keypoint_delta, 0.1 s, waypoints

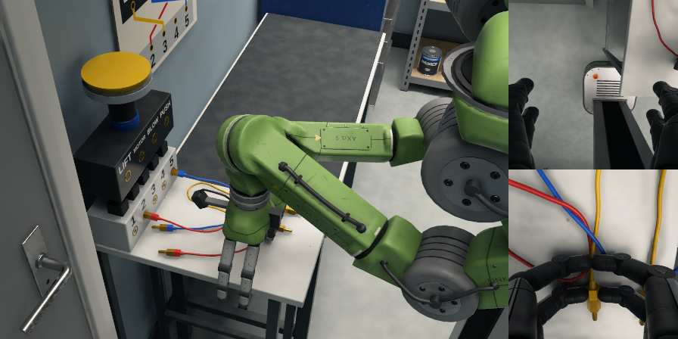R 52 933 842, -8 100 3, 33 0 95, 0, tips 19 -7 130, 18 5 130, -18 12 128, -18 -13 128. L 10 745 595, 0 100 0, 30 0 95, 126, tips 18 74 147, 18 -74 147, -18 -74 147, -18 74 147. Base. Camera 932, 2 67 74, 100 -3 0

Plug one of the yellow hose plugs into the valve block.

R504489499501500500501500500t500519483i500470473m500474480r500527480 L500500500 B500500500
